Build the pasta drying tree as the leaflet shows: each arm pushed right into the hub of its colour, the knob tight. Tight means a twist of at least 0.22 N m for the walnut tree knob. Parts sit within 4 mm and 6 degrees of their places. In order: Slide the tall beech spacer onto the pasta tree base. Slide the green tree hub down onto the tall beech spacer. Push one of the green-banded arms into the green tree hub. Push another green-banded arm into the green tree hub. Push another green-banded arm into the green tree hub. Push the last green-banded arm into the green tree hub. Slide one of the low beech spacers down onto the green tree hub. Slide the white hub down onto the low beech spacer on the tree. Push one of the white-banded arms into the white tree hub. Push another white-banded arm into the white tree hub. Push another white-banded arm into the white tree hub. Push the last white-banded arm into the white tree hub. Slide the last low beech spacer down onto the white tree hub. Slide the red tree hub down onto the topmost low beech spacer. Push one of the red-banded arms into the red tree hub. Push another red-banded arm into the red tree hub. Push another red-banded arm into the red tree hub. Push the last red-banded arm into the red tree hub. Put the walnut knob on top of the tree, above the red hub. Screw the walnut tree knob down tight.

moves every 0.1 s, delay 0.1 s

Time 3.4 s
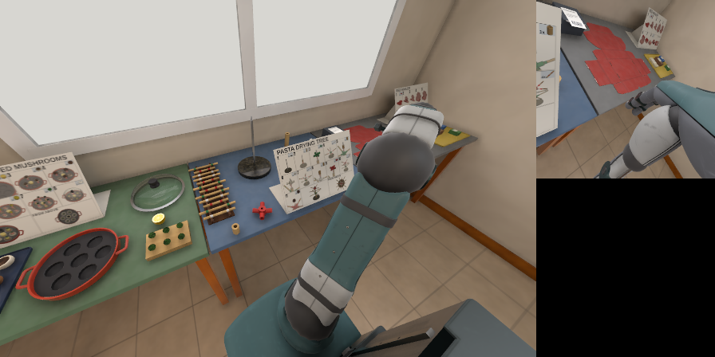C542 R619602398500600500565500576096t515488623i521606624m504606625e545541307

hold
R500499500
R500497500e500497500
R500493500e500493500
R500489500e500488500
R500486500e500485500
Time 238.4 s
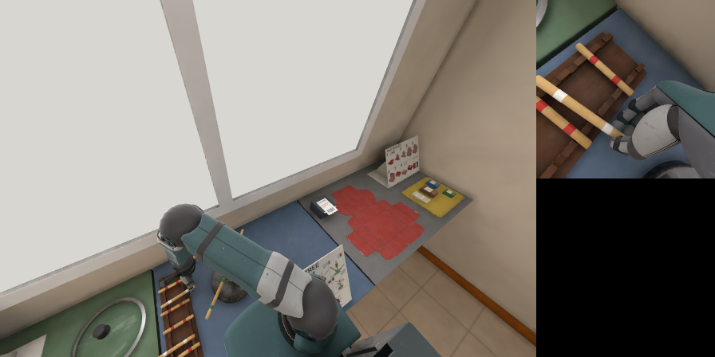C542 R408728321519587453452549573007t515535625i524556626m506557625e448588311

hold
hold
R504489494501495501500
R508475488502489501500
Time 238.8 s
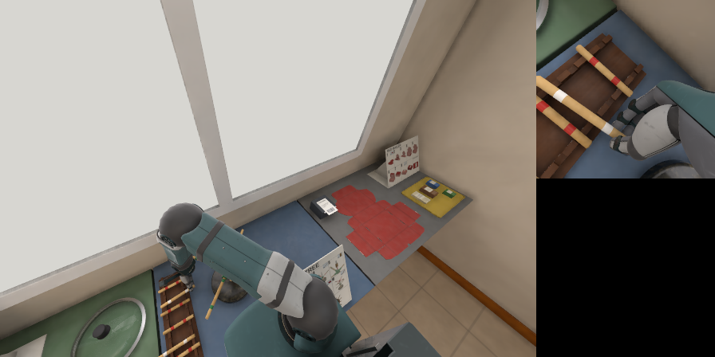C542 R409727320519587454450549572007t515535625i524556626m506557625e448586310

R512459487503485501500
R515449490504484501500
R519443498504485501500
R523442506503489501500
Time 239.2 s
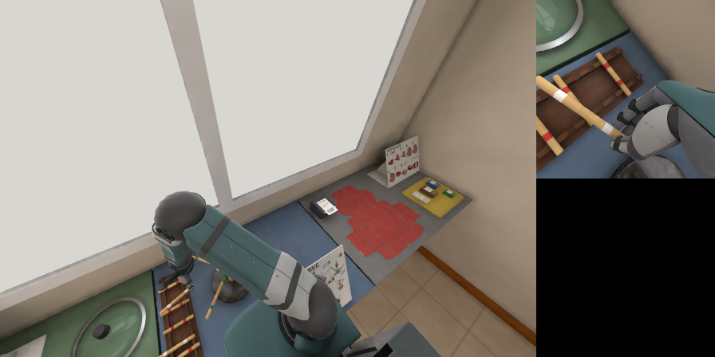C542 R415707317526590464435544562007t515535625i524556626m506557625e457568306

R526445514503493500500
R528448521503496500500
R531453528502500499500
R535457533502503499500
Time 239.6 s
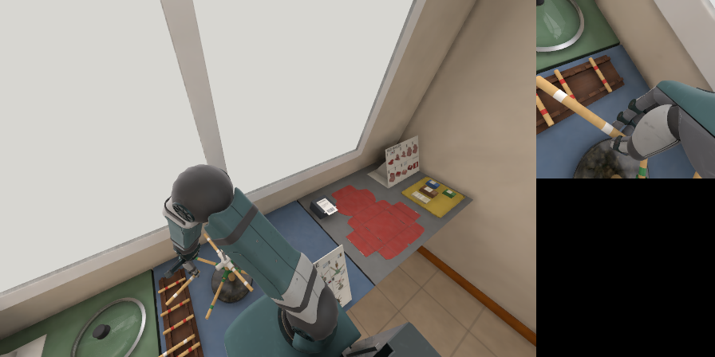C542 R426686325527591470431541560007t515535625i524556626m506557625e474551304

R539463536501506499500
R542469539501507499500
R545476542501509498500t503512496m500495498
R547482544501510498500
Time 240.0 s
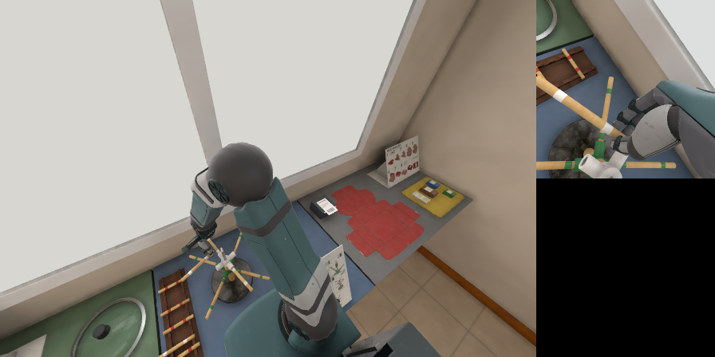C542 R440674337525592469436540566007t515535625i524556626m506557625e486544304

R549489544500510498500
R552494543500510497500
R554501541500509497500
R555506539501508497500
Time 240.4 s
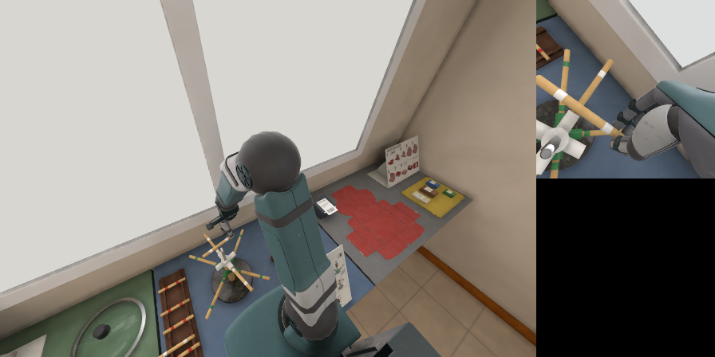C542 R462670355523591466449541575007t515535624i524556626m506557625e499541308

R555512533501504497500
R552515527501499497500
R541516516502494497500
R528514506503490497500
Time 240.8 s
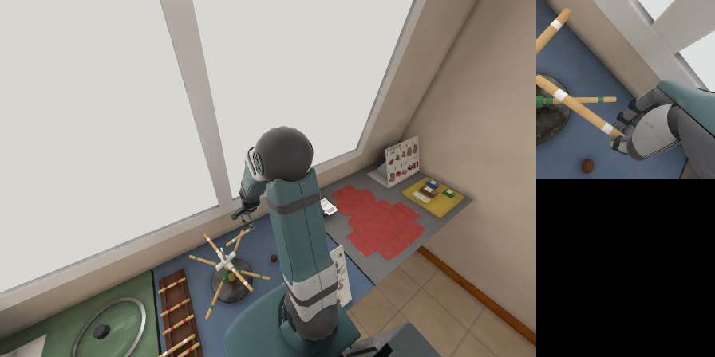C542 R481675365527591467450542576007t515535624i524556626m506557625e504543316

R513513497502490498500
R501511493501492499500
R497507494
hold
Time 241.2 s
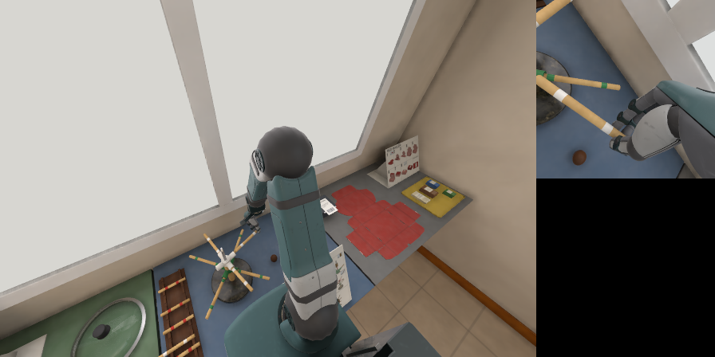C542 R484679364532591473443542571007t515535624i524556626m506557625e504544318

R500500500500500500500
hold
hold
R499499499
hold
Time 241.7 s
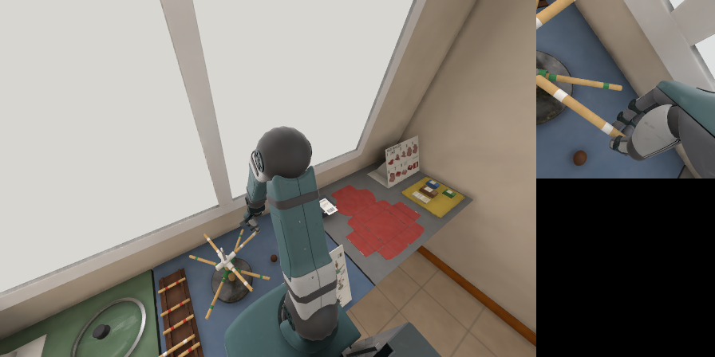C542 R484680363532591473443542571007t515535624i524556626m506557625e504544318

R499499498500499500500
R498500498
R497500498500499500500
R496501498500499500500
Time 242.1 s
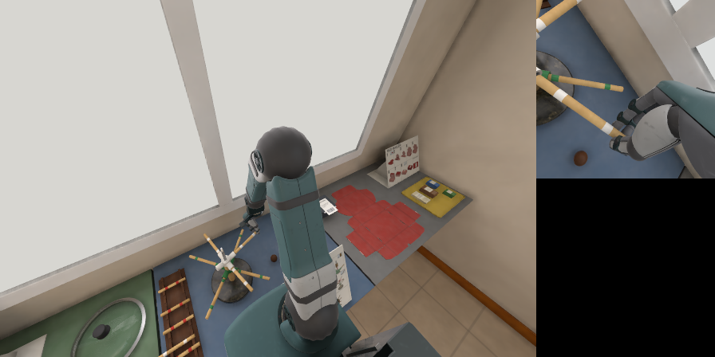C542 R483679363533591473442542570007t515535624i524556626m506557625e503544317

R496500499500499500500
R498500499
hold
hold
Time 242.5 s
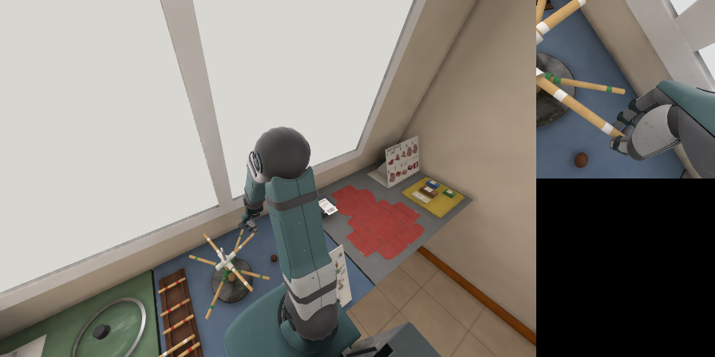C542 R482680362533591473441542569007t515535624i524556626m506557625e503544317

hold
hold
R500501497501502501500
R499501494501503502500
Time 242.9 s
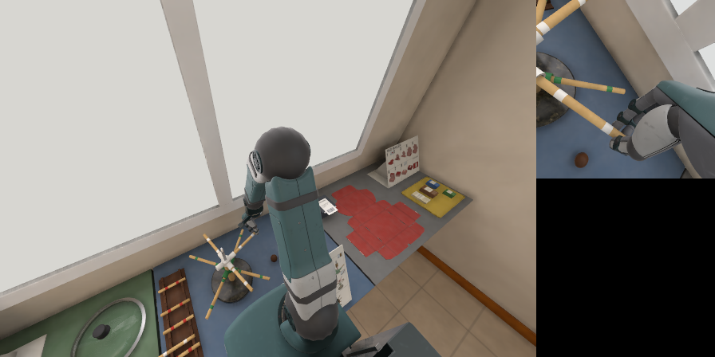C542 R482680362532591473442541570007t515535624i524556626m506557625e503544317

R496501492
R493501492500500501500
R491502493501499501500
R491502494501498501500t502509498i499494498m500496499
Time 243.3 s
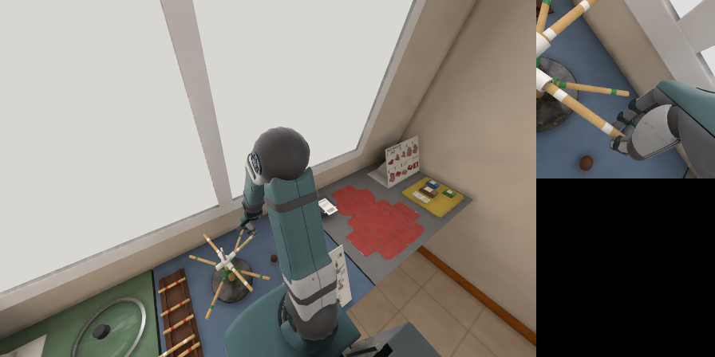C542 R480680359530592474442539571007t515535624i524556626m506557625e502543316

Rt501503499i500498499m500499499
Rt500499500i500501500m500501500
Rt500497500i500503500m500503500
Rt500496500i500505500m500505500
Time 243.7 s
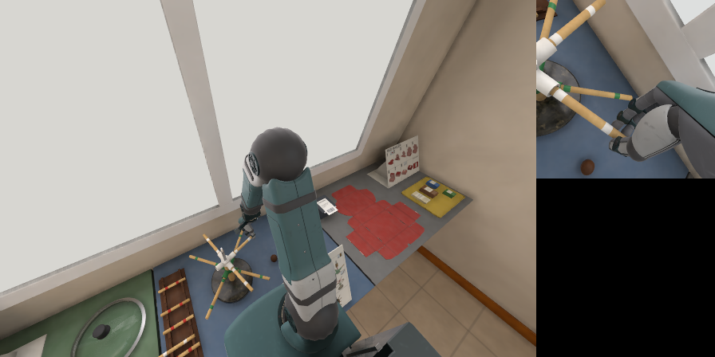C542 R478681358530592475441539571011t515533625i525558626m507559625e501543315

Rt500495500i499508500m500506500
Rt500498500i499505500m500503500
hold
hold
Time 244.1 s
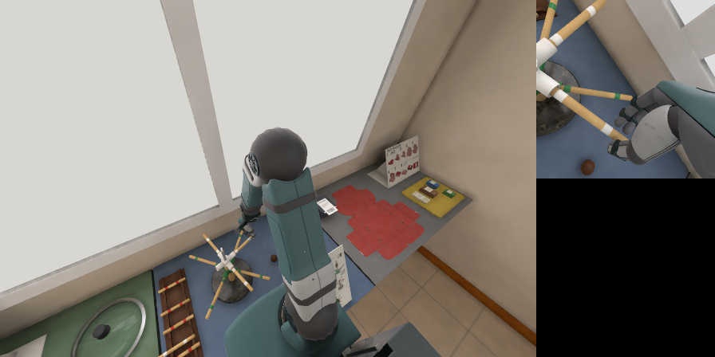C542 R478681358530592475441539571019t515530625i524563625m507563625e501543315

Ri500499499
hold
Rt500501500
hold
R501500501
R508499509500504500500
R515497516500506500500
R513494516
R503490510500498499500
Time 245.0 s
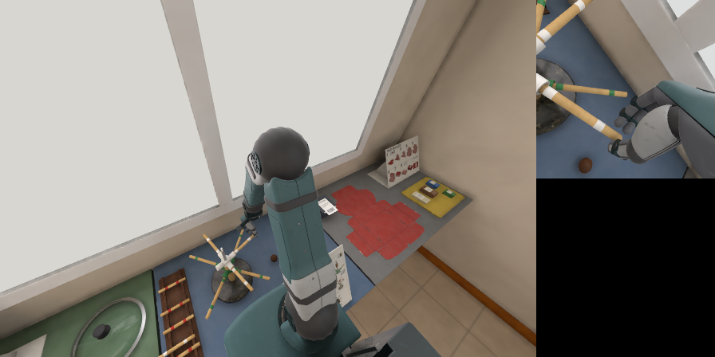C542 R482680362529592473445539574018t515530625i524563625m507563625e503544317

R486481501500488498500
R470473492500478496500
R456470483500469495500
R449473475499464495500
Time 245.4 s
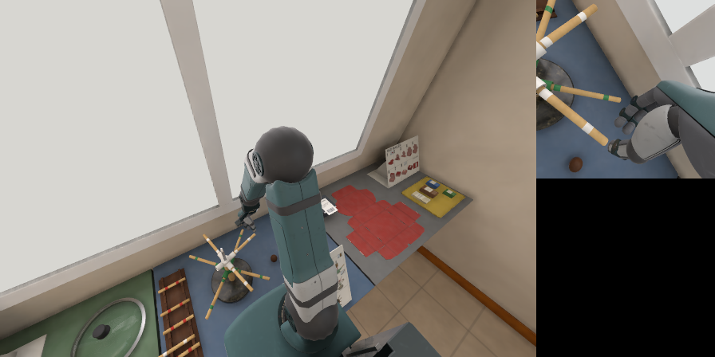C542 R475671362537591480432541561018t515530625i524563625m507563625e502541309

R447480468499461494500
R449488462499460494500
R451497457500459494500
R453504453500459495500
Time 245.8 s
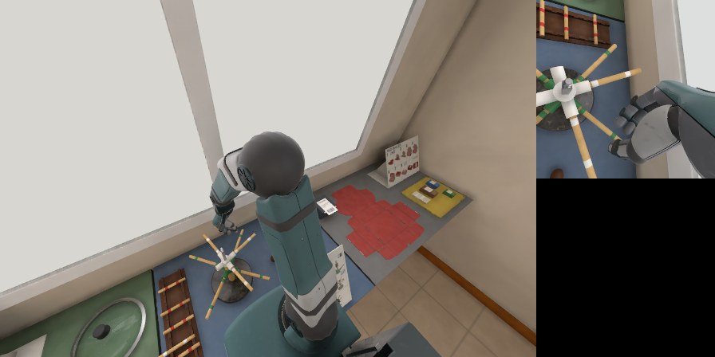C542 R455664350549587505414548516018t515530625i524563625m507563625e495540302

R457512449500460495500
R460518447500460495500
R463523445500460495500
R465527444500461495500
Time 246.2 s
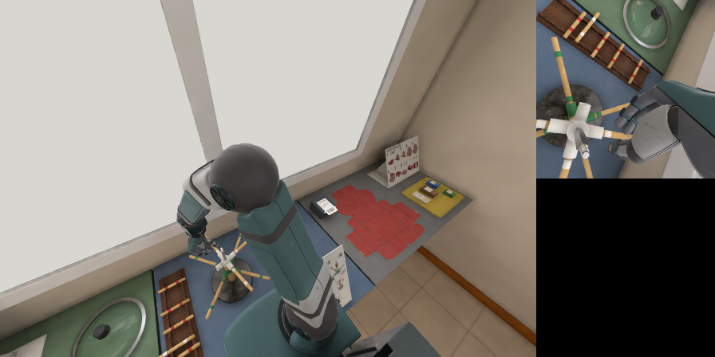C542 R438669332545583533423554467018t515530625i524563625m507563625e483543297

R468531444500462495500
R471534445500463495500
R474536446500465496500
R475537447500466496500
